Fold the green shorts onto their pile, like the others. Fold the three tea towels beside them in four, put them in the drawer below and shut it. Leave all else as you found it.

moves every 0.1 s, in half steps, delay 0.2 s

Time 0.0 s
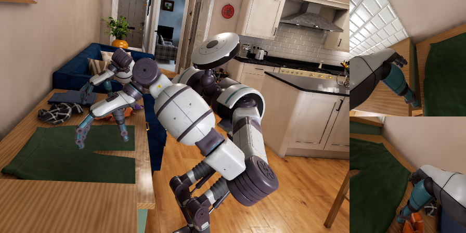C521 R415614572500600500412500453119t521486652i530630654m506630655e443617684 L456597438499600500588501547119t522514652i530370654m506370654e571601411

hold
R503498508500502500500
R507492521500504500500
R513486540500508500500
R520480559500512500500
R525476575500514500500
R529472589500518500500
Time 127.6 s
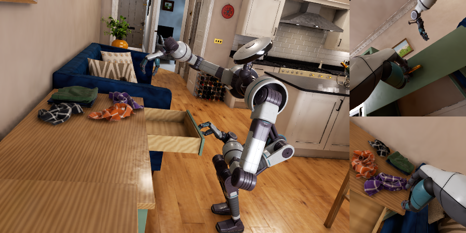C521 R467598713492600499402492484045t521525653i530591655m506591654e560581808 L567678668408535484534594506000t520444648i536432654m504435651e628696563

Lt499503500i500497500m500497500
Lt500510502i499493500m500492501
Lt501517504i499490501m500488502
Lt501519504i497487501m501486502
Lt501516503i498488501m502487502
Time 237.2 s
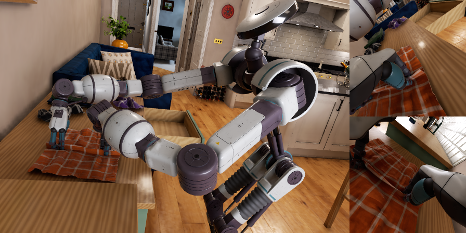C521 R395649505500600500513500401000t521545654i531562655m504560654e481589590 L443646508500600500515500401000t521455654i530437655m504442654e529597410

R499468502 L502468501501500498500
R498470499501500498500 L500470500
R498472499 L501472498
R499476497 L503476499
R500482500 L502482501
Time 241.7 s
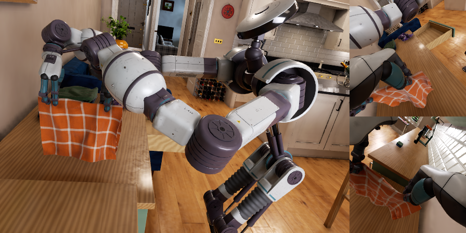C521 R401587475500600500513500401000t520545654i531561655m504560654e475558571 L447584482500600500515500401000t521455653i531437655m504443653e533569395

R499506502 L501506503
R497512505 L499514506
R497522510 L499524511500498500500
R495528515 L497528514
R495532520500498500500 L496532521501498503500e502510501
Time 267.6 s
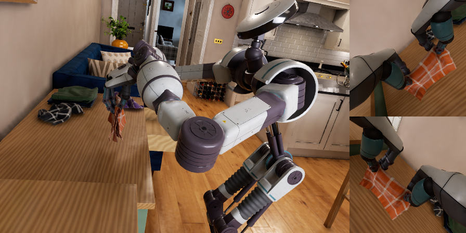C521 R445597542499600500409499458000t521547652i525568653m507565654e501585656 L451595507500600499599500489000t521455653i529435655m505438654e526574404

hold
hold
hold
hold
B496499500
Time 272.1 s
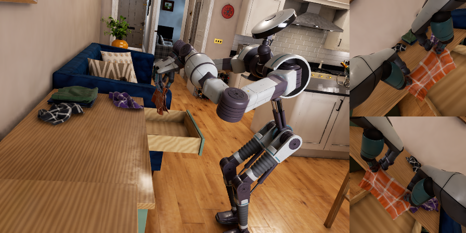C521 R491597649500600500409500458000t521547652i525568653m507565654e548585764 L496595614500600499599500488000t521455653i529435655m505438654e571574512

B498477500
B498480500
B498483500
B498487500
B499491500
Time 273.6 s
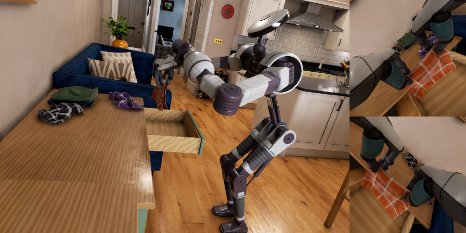C521 R490597665500600500409500458000t521547652i525568653m507565654e547585778 L495595630500600499599500488000t521455653i529435655m505438654e570574527

hold
hold
R500500500
L500500500
hold
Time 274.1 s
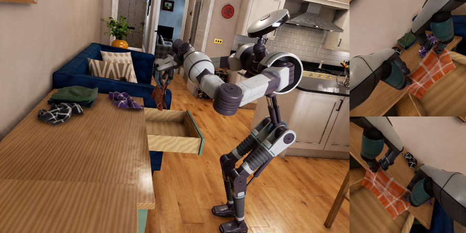C521 R490597665500600500409500458000t521547652i525568653m507565654e547585778 L495595630500600499599500488000t521455653i529435655m505438654e570574527

hold
hold
hold
hold
hold
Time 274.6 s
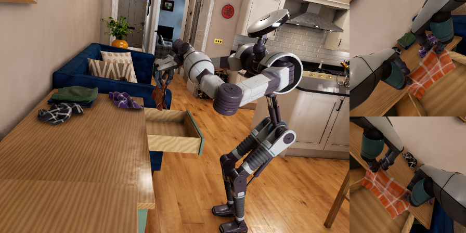C521 R490597665500600500409500458000t521547652i525568653m507565654e547585778 L495595630500600499599500488000t521455653i529435655m505438654e570574527

hold
hold
hold
hold
hold
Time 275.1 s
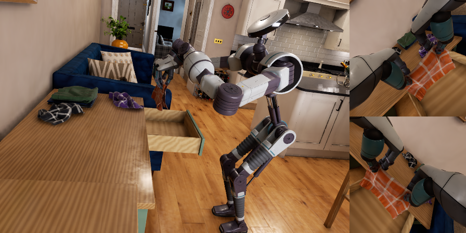C521 R490597665500600500409500458000t521547652i525568653m507565654e547585778 L495595630500600499599500488000t521455653i529435655m505438654e570574527

hold
hold
hold
hold
R502508492499500502500 L502508492501500503500
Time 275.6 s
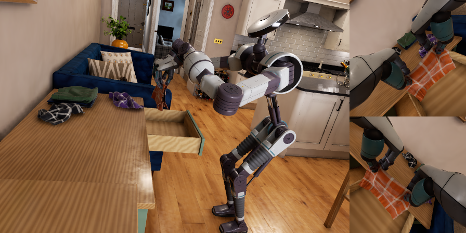C521 R490597665500600500409500458000t521547652i525568653m507565654e547585778 L495595630500600499599500488000t521455653i529435655m505438654e570574527

R504516484499500506500 L504516484499500506500
R505528471499500511500 L505528471499500511500
R505536462497500514500 L507536463497500514500
R506548456497498519500 L507548459497500519500
R506556456496498521500 L505556458496500521500
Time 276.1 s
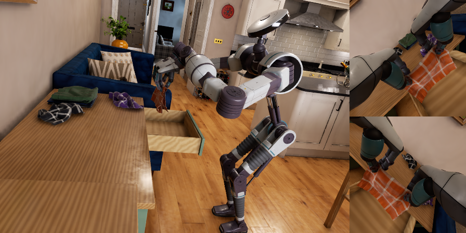C521 R490602660493600499409493458000t521547652i525568653m507565654e547589776 L496600625493600498599507488000t521455653i529435655m505438654e576577522

R505560460496498521500 L504560462498500521500e559530463
R503560468496500521500 L503560468498500521500
R500562478496500521500e522540500 L503562477496500521500
R499564484496500521500i504479491e528538507 L500564487496500521500
R496564494497500519500 L496564494497500519500
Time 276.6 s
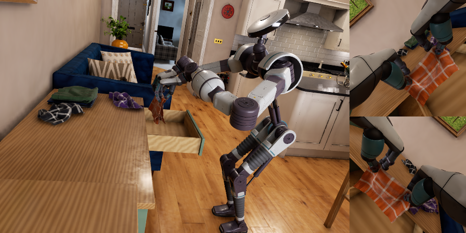C521 R490619650473596496413474458000t522547652i526568653m507565654e551600773 L496617615473596495596526487000t521455653i529435655m505438654e590586513

R495568497496500516500i500478490 L495566497498500517500
R492570498496500516500i492482492m499488495 L494570499499498515500e525542504
R492570498496498516500 L492568498497500514500
R493562501497498514500t502533485i494481491m500489495 L492562498497500514500
R493556501498500513500t503534485i498478490m502490495e525526504 L494556499498500513500
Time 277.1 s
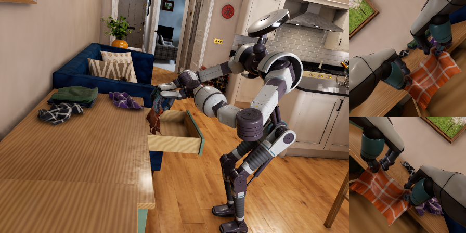C521 R488635649460592493418461459000t523548652i531567654m505563653e560611775 L494633614461592494592538487000t521455653i529435655m505438654e597597513

R494544499499500511500 L496544500499500511500
R496530498499500506500 L496530500498500508500
R498516499t502534484 L498516499
Rm500490495
hold
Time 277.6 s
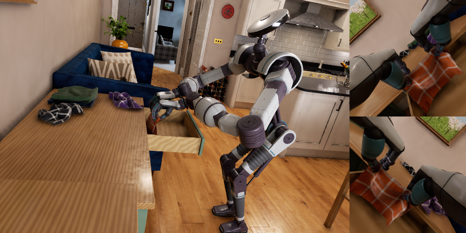C521 R486645649454588492421455459000t525548652i525568654m507561653e564616775 L492643614454588492588545486000t521455653i529435655m505438654e601604515

hold
Ri504476489
hold
hold
Rt499534484i499475489
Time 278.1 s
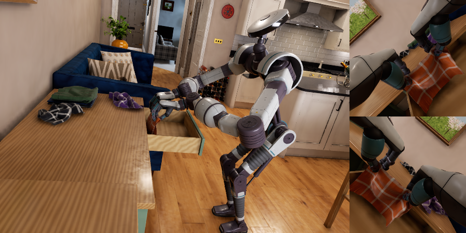C521 R487645649454588492421455459000t527549652i530569655m506560652e564616775 L492643614454588492588545486000t521455653i529435655m505438654e601604515

hold
hold
hold
hold
hold
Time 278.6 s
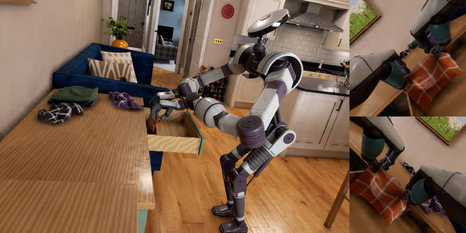C521 R487645649454588492421455459000t527549653i529569655m506558652e564616775 L492643614454588492588545486000t521455653i529435655m505438654e601604515

hold
hold
hold
hold
hold
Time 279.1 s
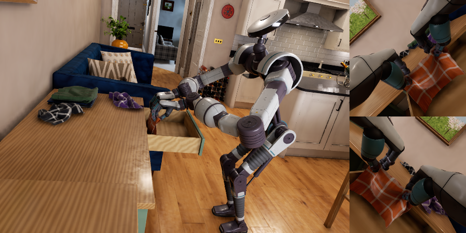C521 R486645649454588492421455459000t527549653i529569655m506558652e564616775 L492643614454588492588545486000t521455653i529435655m505438654e601604515

hold
hold
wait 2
R504504502 L504504502
R509508504 L507508504
R515514505499500502500 L515514505
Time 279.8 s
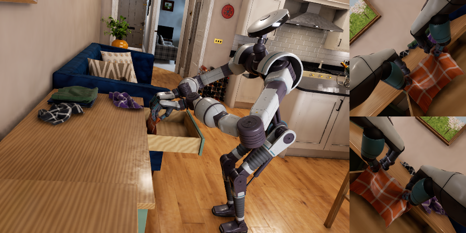C521 R487645649454588492421455459000t527549653i529569655m506558652e565616775 L492643614454588492588545486000t521455653i529435655m505438654e601604515

R521516508 L521516506e508506497
R527518509 L528518507e511506496
R532516507 L530516506e513508497
R535516506 L535514506501500498500e515510496
R537514507501500498500 L537514507e515510496
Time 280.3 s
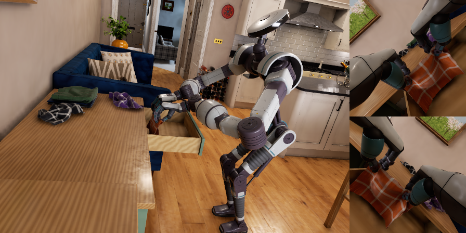C521 R492648650453588492421454459000t527549653i529569655m506558652e569618778 L497647616454588492588545486000t521455653i529435655m505438654e604606515

R538510505 L538510508501500498500e515508496
R538510505501500498500 L538510505e515506496
R538512505502500496500 L538512505501500498500e515506496
R535512506 L536514505500500496500e514506498
R535516506500502496500 L535514506501500494500e514506498
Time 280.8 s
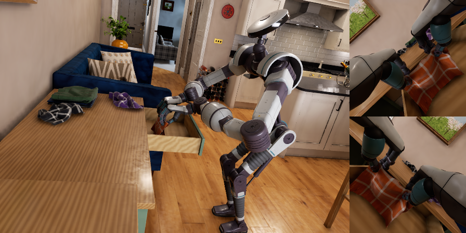C521 R502652652455589492420456459000t527549653i529569655m506558652e573620781 L508650618455589493589544487000t521455653i529435655m505438654e608608513

R535518506501502494500 L533514505501500494500e512506499
R533520505501500494500 L533518505501500494500e512506499
R533522505501500494500 L533520505e512508499
R531520505501500494500 L532520507500500496500e512508499
R531522505501500494500 L530524506501500494500e511508501
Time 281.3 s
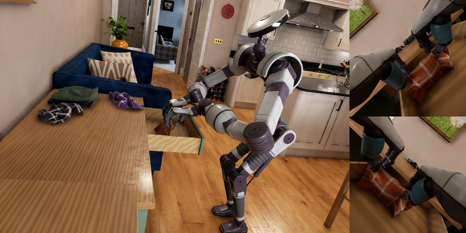C521 R511656654458591493418459459000t527549653i529569655m506558652e577621783 L516654619459591494591540487000t521455653i529435655m505438654e611610513

R530522504501500494500 L529524505501500494500e511506501
R530526504501500494500 L530526504501500494500e512508499
R527526505503500495500 L528526503501500494500e512508499
R526528506503500495500 L527526505501500494500e511510501
R524528505500500496500 L527528505501500494500e513510502
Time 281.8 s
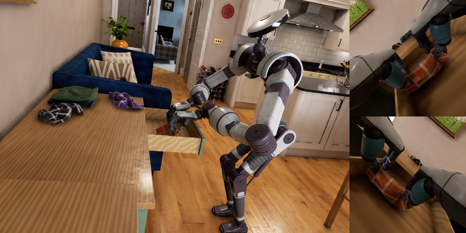C521 R519662655463593494416464459000t527549653i529569655m506558652e581623784 L524660620463593494592536487000t521455653i529435655m505438654e615612513

R525530504500500496500 L527530505501500494500e513510502
R523530503501500494500 L523530503500500496500e510508503
R523532503501500494500 L522530505500500496500e510508503
R521532504501500494500 L521532504501500494500e510510503
R520532505501500494500 L521532504501498494500e510510503
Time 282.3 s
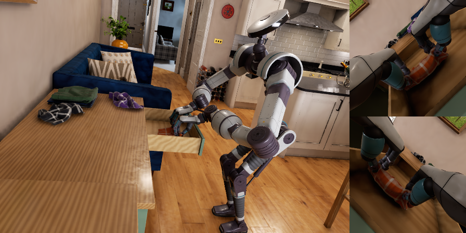C521 R526671656468595495415469458000t527549653i529569655m506558652e585624785 L532669621468595495594531487000t521455653i529435655m505438654e618614513

R518530505 L519530503503498495500e508508502
R514526503500500496500 L514524503502500496500
R513522502 L513520502
R506512501501500498500 L508514502499500497500
R504508500
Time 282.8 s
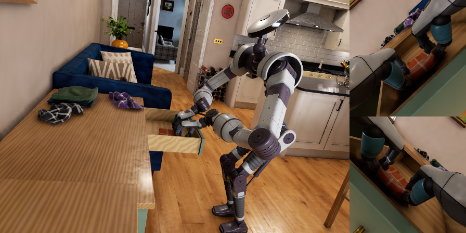C521 R531678657472596495413472458000t527549653i529569655m506558652e587626785 L536676622472596496595527488000t521455653i529435655m505438654e620616514

L500502500
hold
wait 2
R500500500501500498500t498527488i500481491m500498498 Lt504469487i499521491m502507496
Rt496506496i500498497m500512501 L502500501501500498500t501490495i500501497m501492499
R500500500500500496500t494485500i500514499m500523502 L502500501502500496500t500511500i500482500m501483500
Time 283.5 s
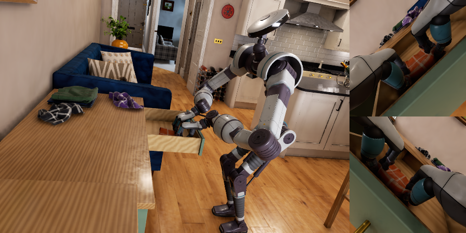C521 R531679657473596496413473458000t527549653i529569655m506559652e588626785 L537677622473596495596526488000t522455653i530435655m505438654e620617514

R502500501500500496500t494479501i500518500m500519502 L502500501503500495500t499517500i499479501m500477501
R504500502501500494500t496476502i500519501m500521502 L503498499501500494500t499521501i499477499m500480500
R504500500502500492500t499489501i500509501m500510501e487492500 L504498500501500494500t500511500i500490499m500490500
R504498500502500492500t500497500i500502500 L504500500501500494500t500502500i500497499
R504498500502500492500i500498500 L506502501502500492500
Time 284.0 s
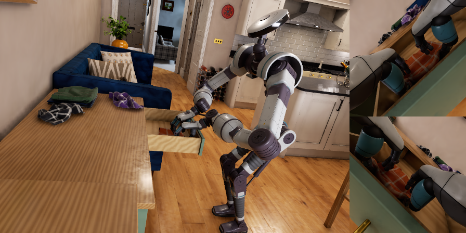C521 R532679657477597496412478458040t521527653i530589654m506587654e586625785 L538677622477597497597522488040t521473653i529412654m506412654e619616514

R504500500502500492500t500501500 L504500500502502492500
R503500499502500492500i500499500 L504498502502502492500
R504500502502500492500 L504500502500500491500
R504500502502500492500 L504500500500500491500
R504500500502500492500 L503500499501500494500
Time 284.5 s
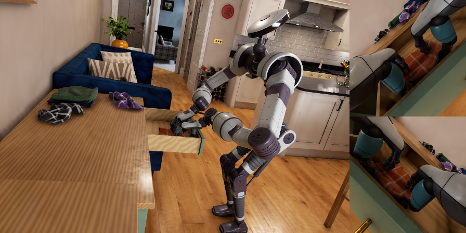C521 R534679657484599498411485458039t521528653i530587654m506588654e584624785 L539677623484599498598515488039t521471653i530412654m506412654e618615514

R503498499501500494500 L503498499503500495500
R503498499500500496500 L502500501501500494500
R502500501500500496500 L502500501
hold
hold
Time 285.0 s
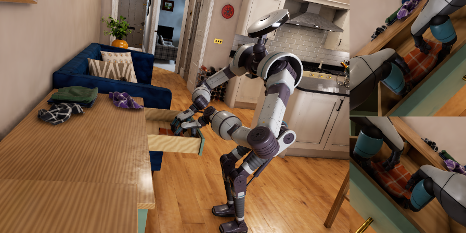C521 R535679657490599498410490458039t521528653i530587654m506588654e583624784 L540677623489599498599510488039t521471653i530412654m506412654e617614513

hold
R500488500 L502488501501500498500
R502474501501500498500 L502474501e491486496
R502458501 L502458501501500498500e486480493
R502448501500500496500 L503448499500500496500e484478492
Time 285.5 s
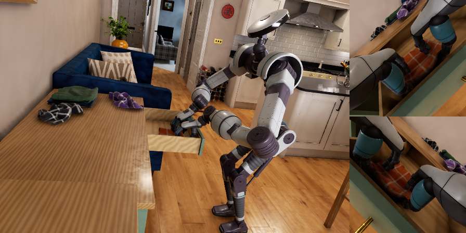C521 R535677657490600499410491457039t521528653i530587654m506588654e582623784 L541675623490600499599510488039t521471653i530412654m506412654e616613513

R503436499501500494500 L501436498501500494500e481476493
R500428500501500494500 L498428499501500494500e477472493
R498424499501500494500 L496426500501500494500e473472495
R492424503 L493426501e471472499
R486426506502502496500 L486428502500500496500e466470501
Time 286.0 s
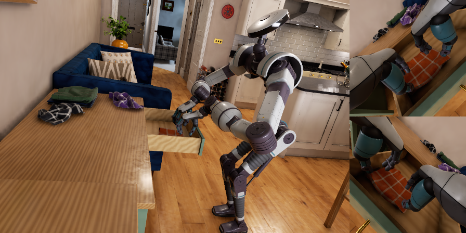C521 R535660658495600499410495458039t521528653i530587654m506588654e576618784 L541658623494600500599506488039t521471653i530412654m506412654e611606511

R479426512501502494500 L479430503500500496500e462470503
R470426514501502494500 L470432503500500496500e459470506
R464428518500502496500 L465434503500500496500
R461434520502504496500 L464440504500500496500
R460440522502504496500e476460508 L464446504500500496500
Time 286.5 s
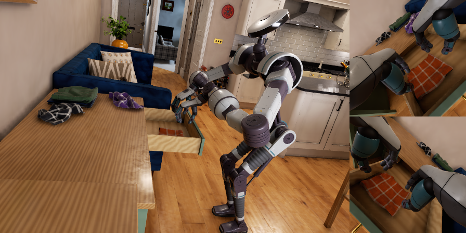C521 R529640661498600499409498459039t521528653i530587654m506588654e568609785 L535640623498600500599502488039t521471653i530412654m506412654e602598511

R460444522501504498500e479460510 L466452505
R459448524500506500500 L467454508
R458452526500508500500 L466458510500502500500
R456452529500508500500 L465460512
R452454534500506500500 L464462513
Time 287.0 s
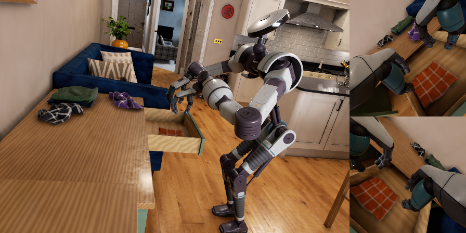C521 R519626667500600500407500464039t521528653i530587654m506588654e563600787 L526627625500600500599500488039t521471653i530412654m506412654e592594515

R450456537500506500500 L463464515e464482518
R447458538500508500500 L461466519500502500500e463480520
R444460541500508500500 L461468520e462482521
R440464544500508500500 L461474520500502500500
R439468545500506500500 L460476522
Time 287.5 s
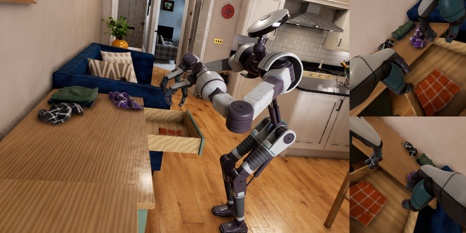C521 R504614678501600500405501470039t521528653i530587654m506588654e562592791 L515617630500600500599500487039t521471653i530412654m506412654e583589520

R445474542499506502500 L461480520
R450478537499506502500 L466486519
R461484529 L473490513502502501500
R471490521502502501500e501486507 L481494511
R486496511502502501500e500490504 L491498504
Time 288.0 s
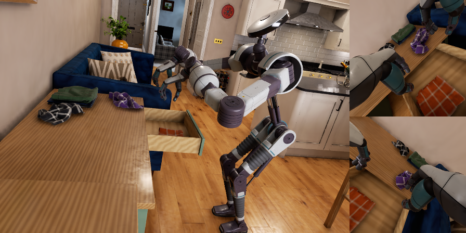C521 R491608687500600499403500474039t521528653i530587654m506588654e563588794 L507613635501600500599499485039t521471653i530412654m506412654e575587526

R496498503 L497500501499500502500
hold
hold
R487500509500502500500t500499500i500501500m500501500 L491500509500496500500t500502500i500498500m500498500
R470500519500504500500 L478500521500492500500t500506500i500495500m500495500
